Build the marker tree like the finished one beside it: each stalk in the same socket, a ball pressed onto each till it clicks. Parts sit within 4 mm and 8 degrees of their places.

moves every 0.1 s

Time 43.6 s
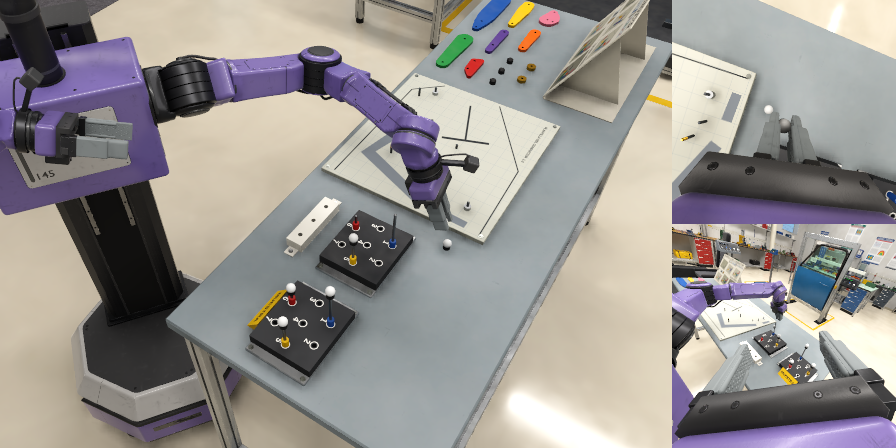C549 R415671444596525513522460411094e281652414 L551742462534593485459500409016e490704540

L453468501
L455470501
L460474501
L466480500500501501500
L474492500
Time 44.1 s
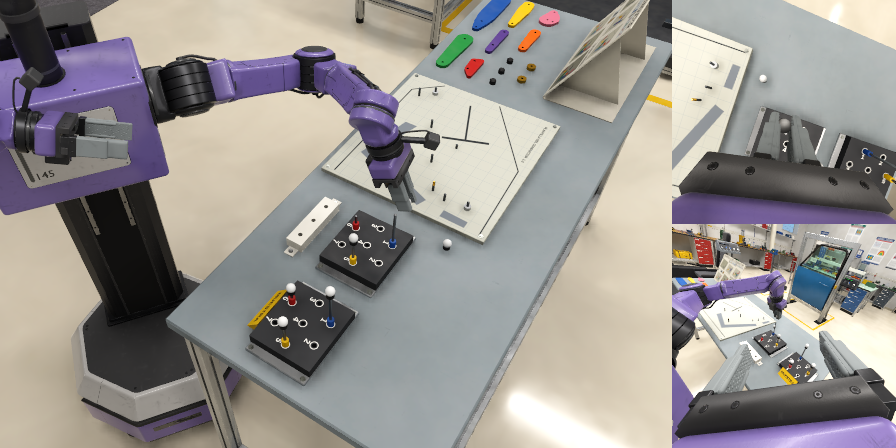C549 R415671444596525513522460411094e281652414 L534730463534593485459500409016e487707545

L482503500
L490510500
L495510500
hold
hold
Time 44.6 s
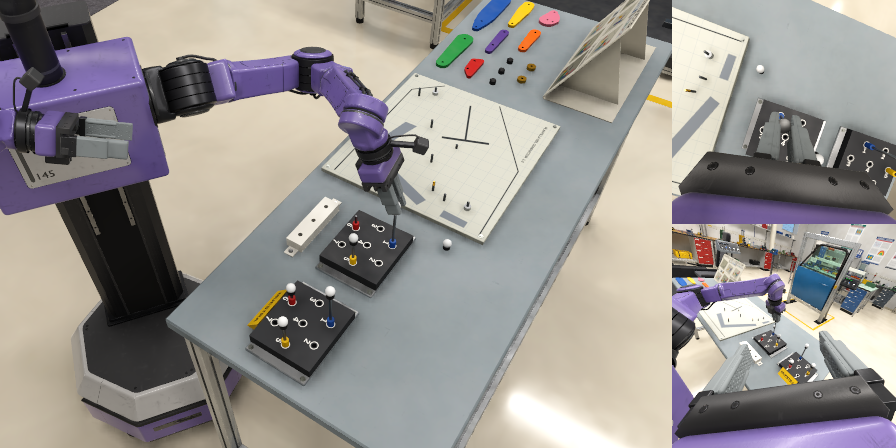C549 R415671444596525513522460411094e281652414 L529732463533593485458500409016e485708547

L500500500
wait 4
L500503499
L500506499
L501508499
L500508500
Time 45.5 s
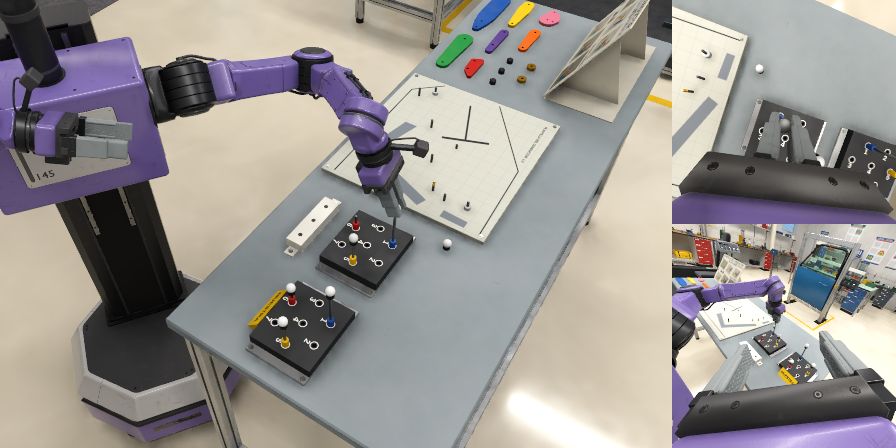C549 R415671444596525513522460411094e281652414 L529734463533593485458500409016e485709547

L500508500
L500507500
L500504500
hold
hold
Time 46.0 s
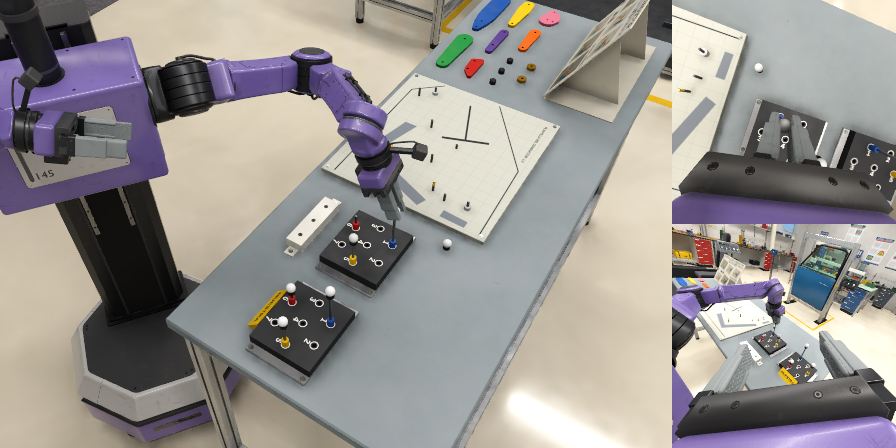C549 R414671444596525513522460411094e281652414 L529736463533593485458500409016e485709547

hold
L501508501
L501512501
L502515501
L503518501
L503519501
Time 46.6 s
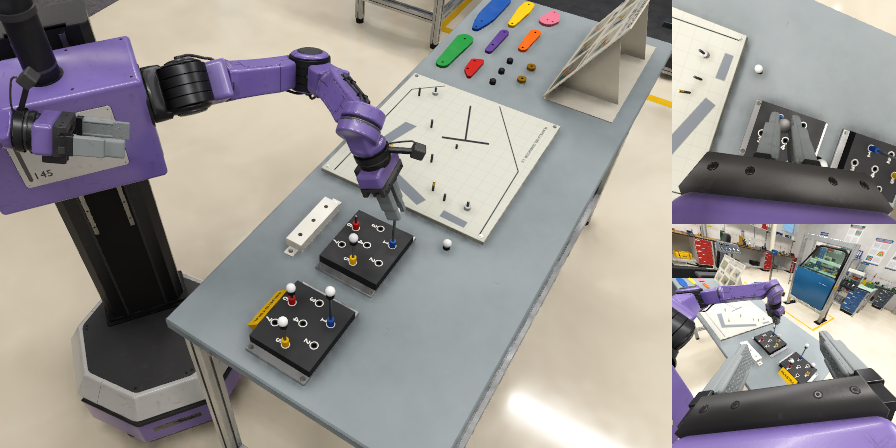C549 R414670445596524513522460411094e281652414 L529736463535592484458500409016e484710548

hold
L502514501
L502510501
L501503500
L500497500
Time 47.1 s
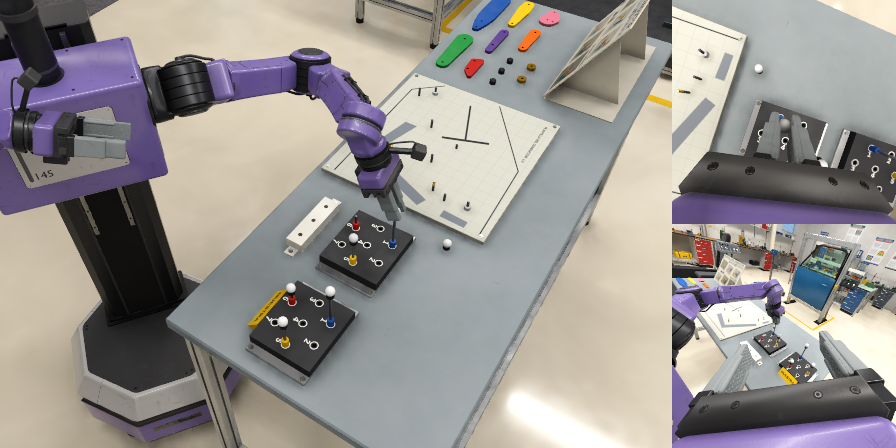C549 R414671444596525513522460411094e281652414 L529736463534593484458500409016e485710548

L500493500
L499491500
hold
L499497500
hold
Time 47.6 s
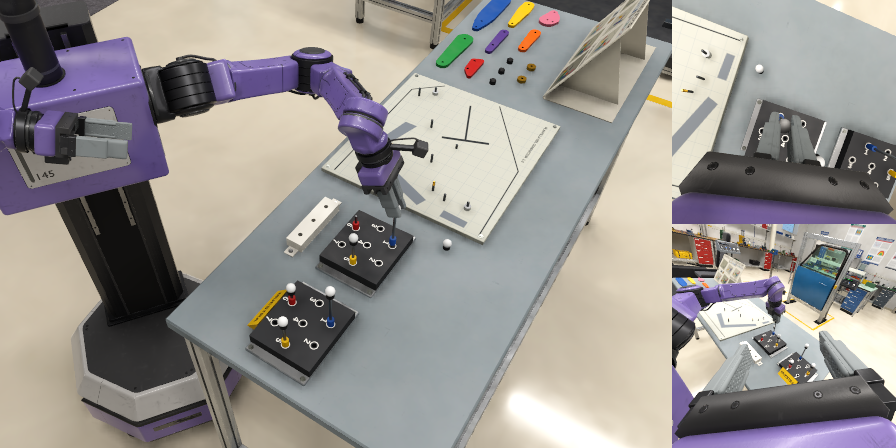C549 R415671444596525513522460411094e281652414 L529734463533593485458500409016e485709547

hold
hold
hold
L499502500
L500505500
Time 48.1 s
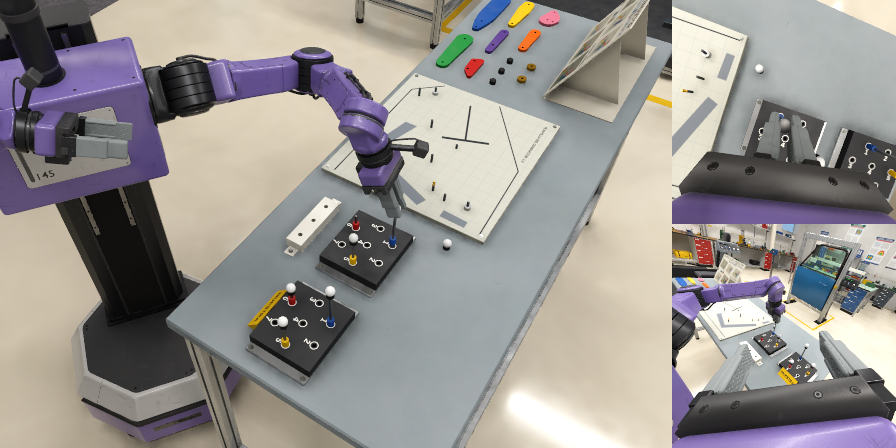C549 R415671444596525513522460411094e281652414 L529734463533593485458500409016e485709547

L500507500
L500506500
L500504500
L499501500500500500515
hold
